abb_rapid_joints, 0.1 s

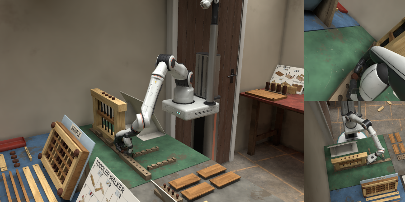R joints -30 57 83 154 -73 -24, 656 162 788, 2 -8 -100, 26 -96 8, 11, tips 24 44 154, 25 89 157, 9 62 105, -14 57 94, -30 55 85. Torso joints 577. Base. Camera 1351 1583 1595, -52 -81 -29, -84 54 0
MoveAbsJ [-29.6,57.2,82.5,153.6,-73.4,-24.4], vmax, fine, tool0;
g_MoveTo 10.5;
Set_thumb [23.9,43.6,153.8];
Set_index [24.7,89.2,156.5];
Set_middle [8.6,61.6,105.2];
Set_ring [-13.7,56.9,93.9];
Set_little [-30.0,55.3,84.6];
Set_torso [576.6];
Set_base [0.0,0.0,0.0];

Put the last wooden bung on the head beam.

MoveAbsJ [-29.6,57.3,82.5,153.6,-73.6,-24.3], vmax, fine, tool0;
g_MoveTo 6.7;
Set_thumb [24.9,45.6,154.8];
Set_index [25.8,84.2,156.5];
Set_middle [8.3,62.2,105.1];
Set_ring [-13.8,56.7,93.3];
Set_little [-30.1,55.7,84.4];
Set_base [0.1,0.0,0.0];
